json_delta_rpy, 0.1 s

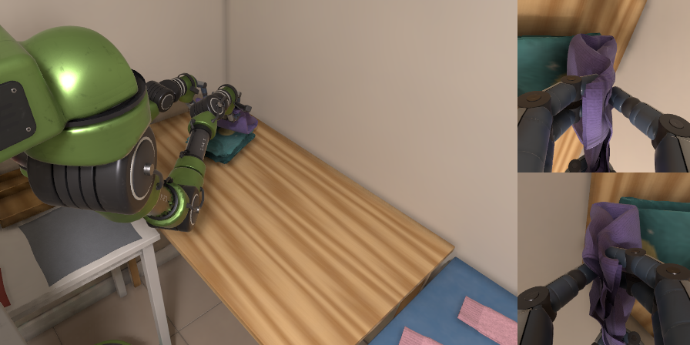R 805 77 154, 69 19 -70, -70 -8 -71, 3, tips 0 -11 144, 12 9 145, -12 9 145. L 791 200 153, 72 -3 -70, 70 10 71, 4, tips 0 11 144, 12 -10 145, -12 -10 145. Base. Camera -144 -590 819, 67 40 -63, 54 -84 5

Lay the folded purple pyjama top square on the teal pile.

{"right": {"position": {"x": -3.5, "y": -0.4, "z": -3.2}, "rotation": {"roll": 0.1, "pitch": -0.2, "yaw": 0.0}, "grip": 0.00}, "left": {"position": {"x": -3.7, "y": -0.6, "z": -3.4}, "grip": 0.00}}
